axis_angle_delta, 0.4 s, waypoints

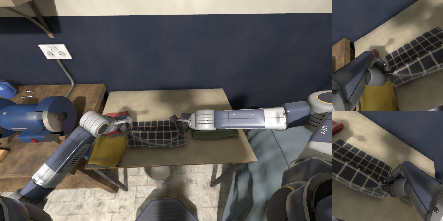R 460 -103 927, -10 17 -98, 99 -1 -10, 0, tips 15 39 125, 25 48 125, 3 48 126, -13 47 121, -28 49 109. L 463 166 927, -11 -17 -98, -99 1 11, 0, tips 14 -40 125, 22 -51 126, 2 -47 126, -12 -47 122, -27 -49 110. Base. Head -3 50. Camera 111 -4 1504, 64 -3 -77, -5 -100 0

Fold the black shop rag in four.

right position: 3.2 -0.1 -1.8; rotation: 0.05 1.00 0.00 6.8; thumb: 0.3 2.3 -0.9; index: -0.6 -1.2 -0.5; middle: 0.2 -0.7 -0.4; ring: 0.0 0.0 0.0; little: 0.0 0.1 0.0
left position: 3.2 0.0 -1.8; rotation: 0.05 1.00 -0.02 6.8; thumb: 0.3 -2.4 -1.0; index: -0.2 1.4 -0.6; middle: 0.2 0.7 -0.4; ring: 0.0 0.0 0.0; little: 0.0 0.0 0.0
base: 0.0 0.0 0.0
